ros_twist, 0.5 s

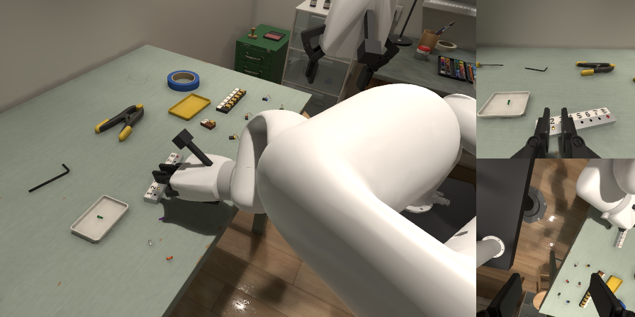R 352 -171 1108, 4 8 -100, 96 29 6, 89. L 634 -7 892, 94 -8 -34, -8 -100 0, 16. Camera 368 387 1362, 20 -72 -67, -94 -34 7

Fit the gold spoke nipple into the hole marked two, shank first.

right_twist: {linear: {x: 0.000, y: 0.000, z: 0.000}, angular: {x: 0.00, y: 0.00, z: 0.00}}
right_gripper: {position: 0.089}
left_twist: {linear: {x: -0.077, y: -0.039, z: 0.064}, angular: {x: 0.07, y: 0.57, z: -0.05}}
left_gripper: {position: 0.016}
